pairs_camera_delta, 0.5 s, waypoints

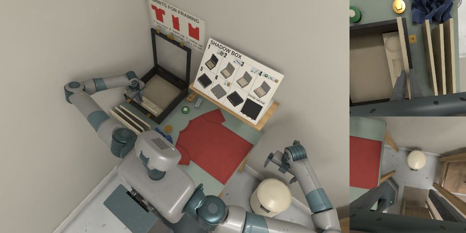R 522 283 1271, 9 50 86, 78 51 -37, 128. L -237 -101 1743, 9 49 87, -64 69 -33, 11. Base. Camera 1565, -9 -49 -87

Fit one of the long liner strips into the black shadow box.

R: position x=+0 y=+0 z=+0 | L: position x=+1 y=+6 z=+10 rotation rx=-0.1 ry=-0.1 rz=+0.0 grip=-11 | base forward=+0 left=+0 turn_left=+0.0
